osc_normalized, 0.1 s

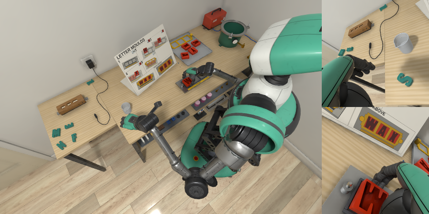R 397 -169 834, 4 8 -100, 92 -40 1, 53, tips 16 11 124, 24 79 126, 7 79 125, -10 42 56, -22 42 51. L 469 333 970, 0 0 -100, -100 0 0, 96, tips 15 12 123, 21 -106 124, 4 -106 125, -13 -107 122, -28 -104 102. Base. Camera 200 521 1713, 25 -41 -88, -86 -51 -1

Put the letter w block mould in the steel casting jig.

[0.003, 0.006, -0.009, -0.042, 0.004, -0.011, 0.20, 0.000, 0.000, 0.000, 0.000, 0.000, 0.000, 0.000, 0.000, 0.000, 0.000, 0.000, 0.000, 0.000, 0.000, 0.000, 0.000, 0.000, 0.000, 0.000, 0.000, 0.000, -1.00, 0.000, 0.000, 0.000, 0.000, 0.000, 0.000, 0.000, 0.000, 0.000, 0.000, 0.000, 0.000, 0.000, 0.000, 0.000, 0.000, 0.000, 0.000]
